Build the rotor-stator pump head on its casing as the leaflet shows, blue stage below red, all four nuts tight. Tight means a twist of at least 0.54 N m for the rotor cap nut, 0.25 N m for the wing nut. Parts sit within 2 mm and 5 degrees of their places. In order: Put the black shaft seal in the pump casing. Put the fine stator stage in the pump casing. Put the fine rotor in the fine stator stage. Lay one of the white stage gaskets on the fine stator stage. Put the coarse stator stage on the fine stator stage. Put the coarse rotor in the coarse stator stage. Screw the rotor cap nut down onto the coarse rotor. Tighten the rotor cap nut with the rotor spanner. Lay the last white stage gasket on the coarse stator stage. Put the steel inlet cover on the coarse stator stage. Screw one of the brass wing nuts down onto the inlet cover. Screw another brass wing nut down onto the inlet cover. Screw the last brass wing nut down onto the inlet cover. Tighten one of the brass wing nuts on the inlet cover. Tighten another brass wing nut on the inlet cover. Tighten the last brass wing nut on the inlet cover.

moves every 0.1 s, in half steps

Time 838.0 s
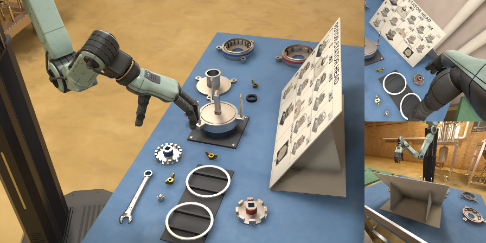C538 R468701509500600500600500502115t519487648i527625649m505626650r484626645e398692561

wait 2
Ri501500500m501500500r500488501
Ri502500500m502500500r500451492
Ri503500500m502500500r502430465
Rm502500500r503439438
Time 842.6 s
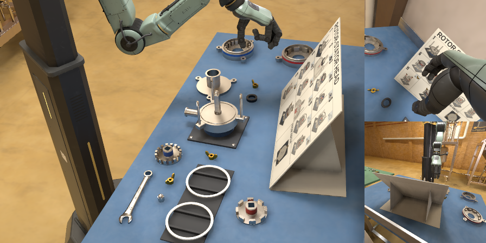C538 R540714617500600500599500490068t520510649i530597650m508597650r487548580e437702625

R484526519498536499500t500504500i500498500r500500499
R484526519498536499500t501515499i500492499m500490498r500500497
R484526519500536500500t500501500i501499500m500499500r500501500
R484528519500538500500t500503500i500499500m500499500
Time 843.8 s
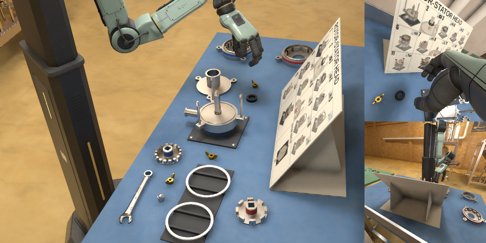C538 R531733627500600500559500419056t519519648i531594650m508594650r487548579e430703631

R499508502499510502500
R500502500500502500500
hold
hold
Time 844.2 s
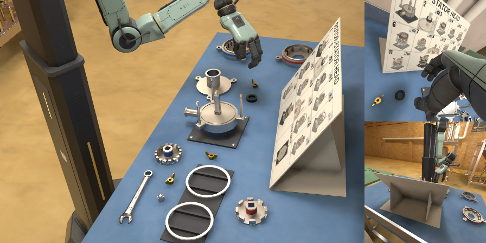C538 R531734627500600500556500417056t519519648i531594650m508594650r487548579e431703631

hold
R500508500e500508500
R499524502e500524500
R499538502e500538500
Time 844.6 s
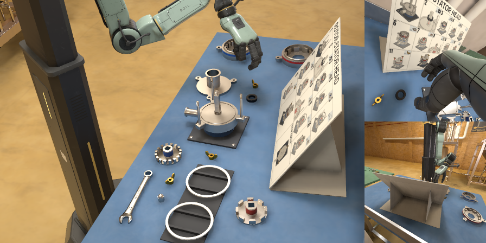C538 R531737627500600500556500417056t519519648i531594650m508594650r487548579e431706631

R500548500e498542499
R500550500e498542499
R500544500e500542500
R500542500e500542500
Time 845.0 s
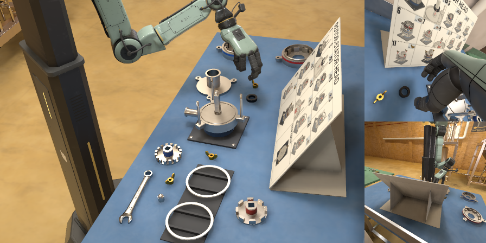C538 R531747627500600500556500417056t519519648i531594650m508594650r487548579e431715631

R500540500e500540500
R500538500e500540500
R502530501e504540500
R500516500e504528500
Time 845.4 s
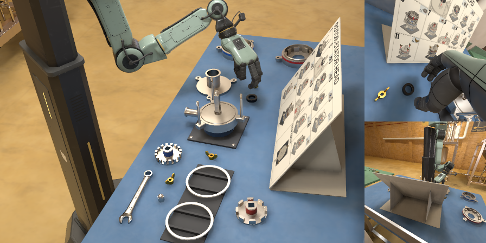C538 R531756627500600500556500417056t519519648i531594650m508594650r487548579e431724631

R500504500
hold
hold
hold
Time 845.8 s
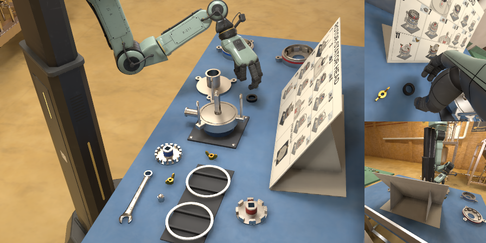C538 R531756627500600500556500417056t519519648i531594650m508594650r487548579e431725631

R504512500
R512526500
R518538501
R518546501
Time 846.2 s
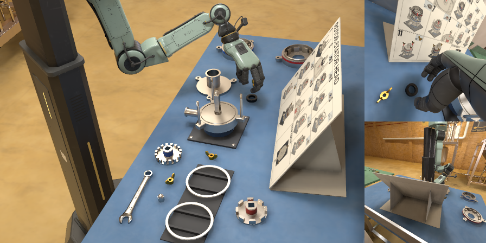C538 R534761627500600500556500417056t519519648i531594650m508594650r487548579e432725631

R513548501
R509544501
R506534501
R502524501
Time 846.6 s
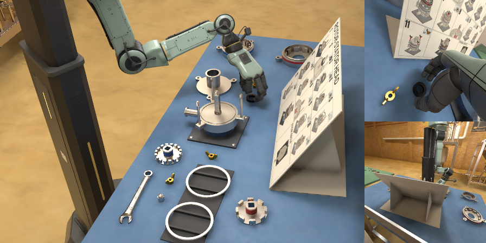C538 R536771628500600500556500417056t519519648i531594650m508594650r487548579e433725631

R500512500
hold
R500500500
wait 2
R500504500
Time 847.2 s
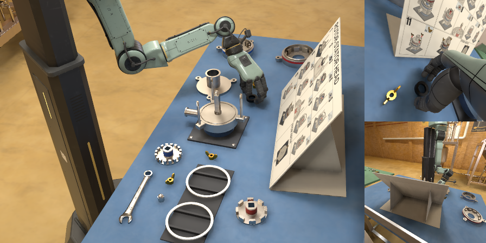C538 R536772628500600500556500417056t519519648i531594650m508594650r487548579e432725631

R500510500
R500512500
R500512500
R500500500
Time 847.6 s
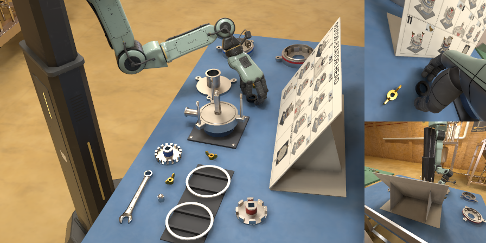C538 R536774628500600500556500417056t519518648i531594650m508594650r487548579e432725631

hold
hold
hold
hold
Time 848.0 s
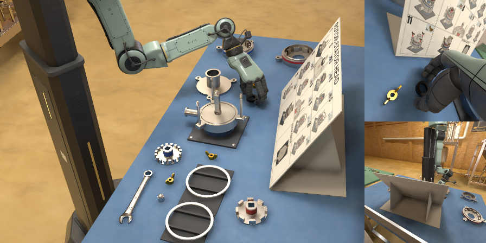C538 R536774628500600500556500417056t519518648i531594650m508594650r487548579e432725631

hold
R500502500
R500506500
R500510500
R500500500
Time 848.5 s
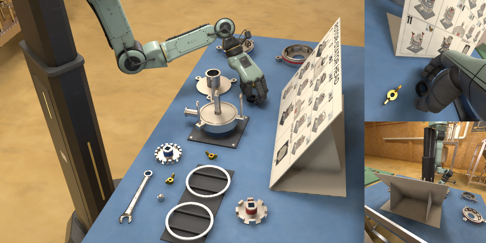C538 R536774628500600500556500417056t519518648i531594650m508594650r487548579e432725631

hold
hold
hold
hold
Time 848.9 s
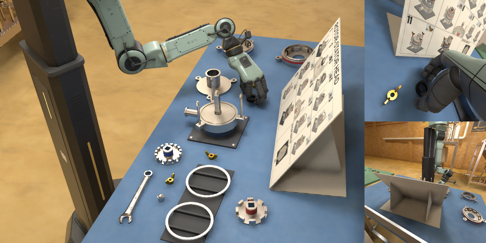C538 R536774628500600500556500417056t519518648i531594650m508594650r487548579e432725631

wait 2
R500504500
R500510500
R497514501
R500500500
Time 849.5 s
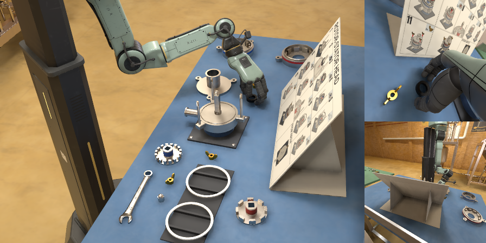C538 R536774628500600500556500417056t519519648i531594650m508594649r487548579e432725631

R500500500
hold
hold
hold
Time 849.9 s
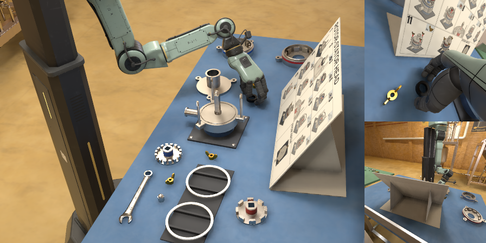C538 R536774628500600500556500417056t519519648i531594650m508594650r487548579e432725631

hold
R500502500t500503500i500498500m500498500
Rt500506500i500494500m500495500
Rt500510500i500491500m500491500
Rt500512500i500489500m500490500
Rt500511500i500489500m500489500
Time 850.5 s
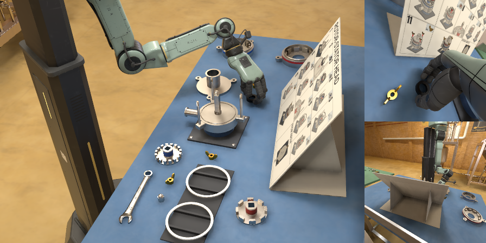C538 R536773628500600500556500417040t519526649i531585650m508585650r487548579e432725631

Rt500510500i500489500m500489500
Rt500498500i500495500m500501500
Rt501503499i500500499m500499499
Rt501508498i499499499m500498498r500500498
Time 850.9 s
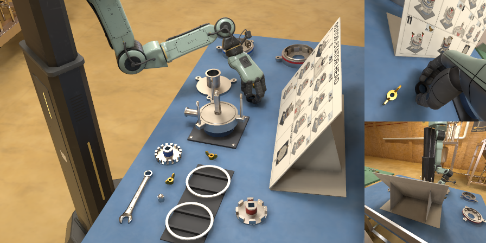C538 R536773628500600500556500417034t519527649i531579650m508582650r487548579e432725631

Rt502513497i499497498m500494498r500500496
Ri499495499
Rt501512498r500500496
R500500500t501511498r500500497
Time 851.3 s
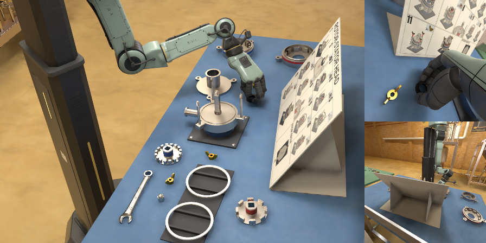C538 R536774628500600500556500417032t519530648i531579650m508581650r487548575e432725631

R500488500r500500497
R500472500r500501497
R499448497
R495430493r500501497
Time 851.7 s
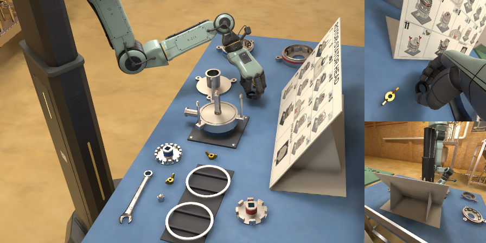C538 R536767627500600500556500417032t520530648i531579650m508581650r487549571e433725631

R485416482
R475408471r500501497
R466412459
R459422448
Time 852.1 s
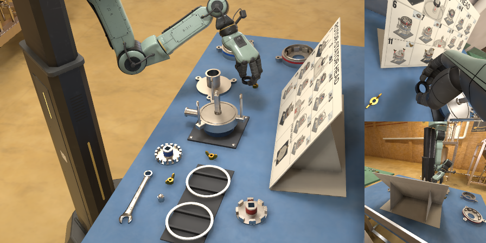C538 R531748621501600500556500417032t520530648i531579650m508581650r487550568e432725630

R452430439t500511498r499502499
R445438435
R441448431
R439458427
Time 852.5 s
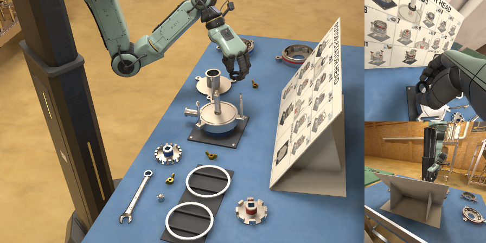C538 R519734607501600500556500417031t519530649i531579650m508581650r486552567e428726628

R438468424
R440482425
R452504439
R466524459499502502500
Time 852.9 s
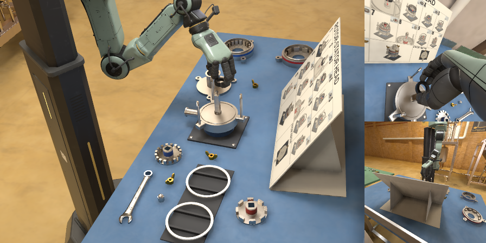C538 R507730592500600501556500417031t519530649i531579650m508581650r486552567e420726627

R482532480
R496530495
R500518500
hold
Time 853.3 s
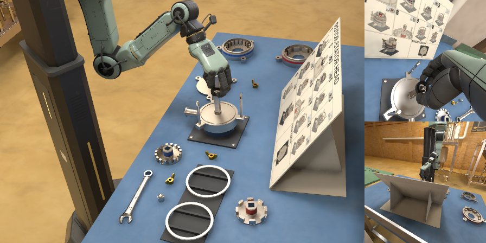C538 R504736589500600500556501417031t519530649i531579650m508581650r486552567e415726628

hold
hold
R499500497
R499502497
R500502496
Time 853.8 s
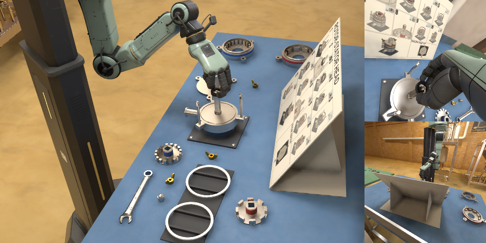C538 R504736589500600500556500417031t519530649i531579650m508581650r486552567e414726628

R500502496
R499504497
R498504499
R498506499
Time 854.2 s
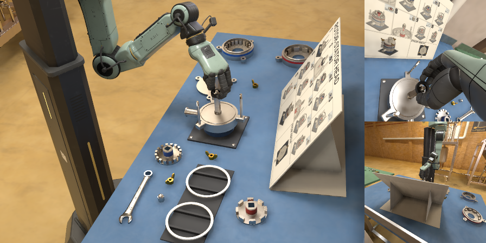C538 R504737588500600500555500417031t519530649i531579650m508581650r486552567e414726628

R500508500
R500510500
R500510500
hold
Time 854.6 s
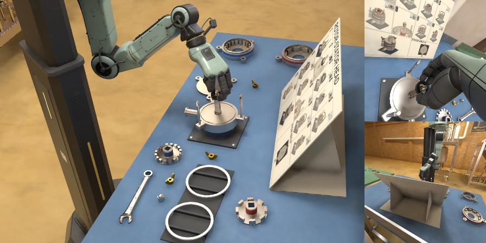C538 R504739588500600500555500417031t519530649i531579650m508581650r486552567e413726629

hold
hold
R500512500
R500524500
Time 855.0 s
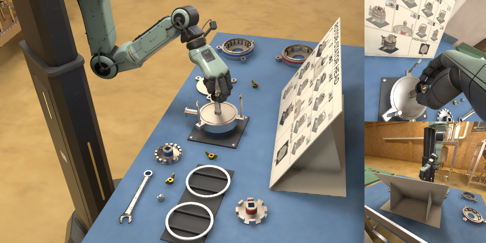C538 R504741588500600500555500417031t519530649i531579650m508581650r486552567e412726629

R500534500
R500540500
R500542500
R500540500
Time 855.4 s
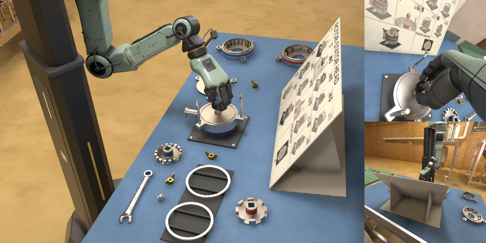C538 R504750588499600500556500417031t519530649i531579650m508581650r486552567e408726630

R500534500
R499528502
R499522502
R500514500
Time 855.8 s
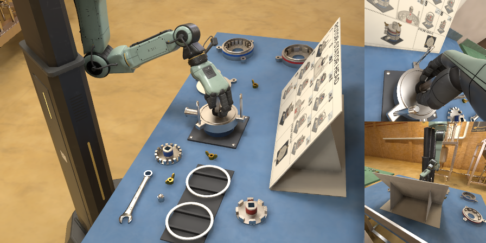C538 R504756588500600500555500417031t519530649i531579650m508581650r486552567e405726630

R500506500
R500502500
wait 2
Rt501505499i500497499m500497499
Rt499500500i500499500m500499500
Rt500499500i500501500m500501500
R500502500
Rt500499500i500502500m500501500
Rt500499500m500502500
Rt500495500i500506500m500506500r500500501
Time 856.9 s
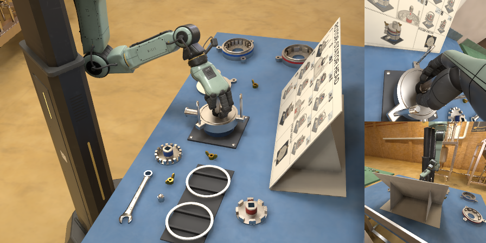C538 R504756588500600500555500417036t519528649i531581650m508584650r486552567e405726631

Rt501492500i500511500m500508500r500498505
Rt501492500i499512500m500505500r500499506
Rt501493500i499509500r500499506
Rt500498500i500505500r500499506
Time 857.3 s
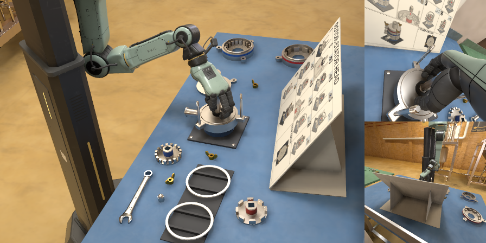C538 R504756588500600500555500417053t519519649i530593650m508590650r486551574e405726631

Rt500501500r501498505
R500486500t500503500i501498500r501498505
R500460500t500505500i500499500m500499500
R501432498t500508499i500496500m500496499r500500499
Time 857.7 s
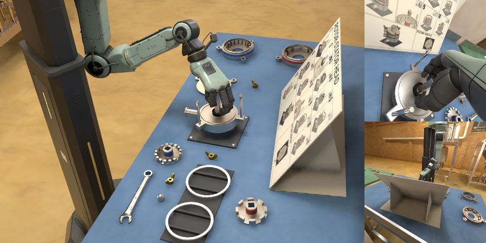C538 R504750588500600500555500417049t520523649i531593650m508589650r487548579e406726630

R501408498t500501500i500499500m501500500r500500501
R502400508500496500500t500499500m500501500
R505404524502490501500i500499500
R511428548501482503500
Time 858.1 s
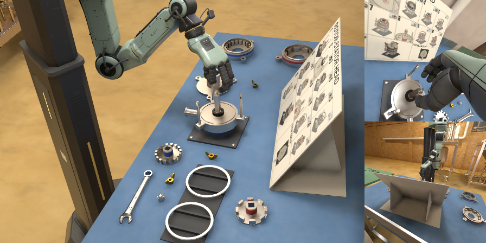C538 R505729592501600500560500420048t519523648i531591650m508590650r487548580e416727628

R518460580499474502500
R520486600502472501500i500499500
R522500605502470501500
R522508605502470501500
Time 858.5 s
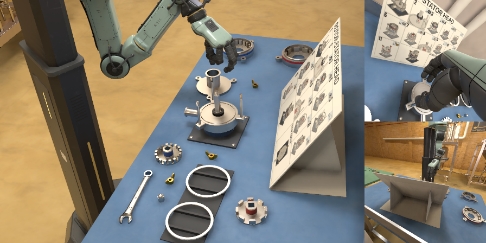C538 R509727613500600499576499435047t519523648i531590650m508590650r487548580e420726628

R522514605502470501500
R523518604503470499500
R522520605503470499500
R522522605503470499500
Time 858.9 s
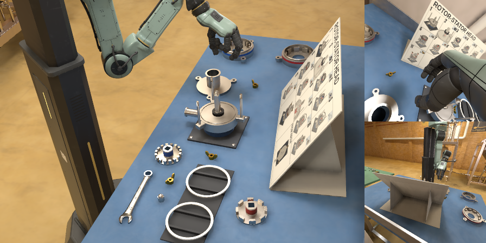C538 R514730636500600499588500453047t519523648i531590650m508590650r487548580e420726629

R521524603504470500500
R521526603504470500500
R523528604503472499500
R523530604503472499500
